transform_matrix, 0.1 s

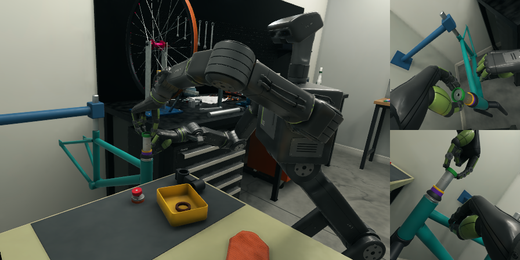R 526 -93 18, 62 36 -69, 61 33 72, 0, tips 14 41 124, 21 51 126, 4 50 125, -12 51 122, -28 53 109. L 525 -6 130, 1 0 -100, -82 57 -1, 29, tips 14 -24 124, 24 -67 125, 6 -68 125, -10 -42 56, -22 -41 51. Base. Camera 414 896 414, -6 -96 -28, -100 4 6
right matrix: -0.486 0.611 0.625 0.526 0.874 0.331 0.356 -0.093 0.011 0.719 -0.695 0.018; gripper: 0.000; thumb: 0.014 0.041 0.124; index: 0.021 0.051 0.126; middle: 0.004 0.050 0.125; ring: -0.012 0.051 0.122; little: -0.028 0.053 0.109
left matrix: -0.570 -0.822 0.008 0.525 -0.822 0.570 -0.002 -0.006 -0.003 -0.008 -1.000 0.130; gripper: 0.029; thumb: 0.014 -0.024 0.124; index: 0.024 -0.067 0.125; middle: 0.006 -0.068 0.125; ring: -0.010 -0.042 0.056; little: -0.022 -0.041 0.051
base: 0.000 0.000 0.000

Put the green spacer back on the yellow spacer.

right thumb: 0.015 0.044 0.123; index: 0.021 0.048 0.125; middle: 0.004 0.049 0.125; little: -0.028 0.054 0.109
left matrix: -0.570 -0.822 0.008 0.525 -0.822 0.570 -0.003 -0.006 -0.002 -0.008 -1.000 0.128; gripper: 0.014; thumb: 0.015 -0.034 0.123; index: 0.024 -0.064 0.124; middle: 0.006 -0.064 0.123; little: -0.022 -0.042 0.051
